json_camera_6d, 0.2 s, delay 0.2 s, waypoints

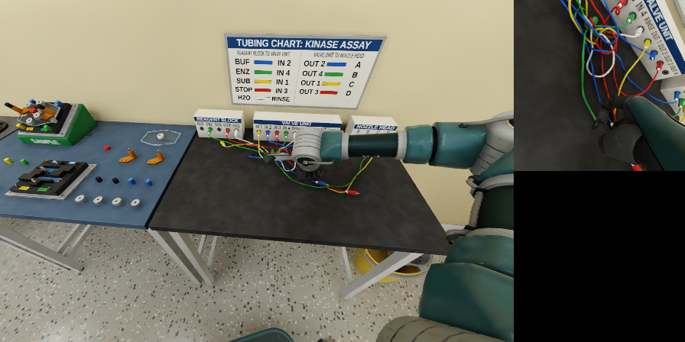R 169 55 631, 23 84 49, 17 -53 83, 0, tips 33 79 94, 29 110 121, 5 40 64, -10 37 59, -22 37 54. Base. Head -14 46. Camera 536, 0 -69 -72
{"arm": {"position": [0.169, 0.055, 0.631], "rotation": [-0.958, 0.115, 0.263, 0.166, -0.526, 0.834], "gripper": 0.000, "thumb": [0.033, 0.079, 0.094], "index": [0.029, 0.110, 0.121], "middle": [0.005, 0.040, 0.064], "ring": [-0.010, 0.037, 0.059], "little": [-0.022, 0.037, 0.054]}, "base": [0.000, 0.000, 0.000], "head": [-0.245, 0.803]}

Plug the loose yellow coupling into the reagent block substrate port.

{"arm": {"position": [0.169, 0.055, 0.633], "rotation": [-0.958, 0.114, 0.263, 0.166, -0.526, 0.834], "gripper": 0.000, "thumb": [0.033, 0.079, 0.095], "index": [0.029, 0.110, 0.121], "middle": [0.005, 0.040, 0.064], "ring": [-0.010, 0.038, 0.059], "little": [-0.022, 0.037, 0.055]}, "base": [0.000, 0.000, 0.000], "head": [-0.247, 0.802]}
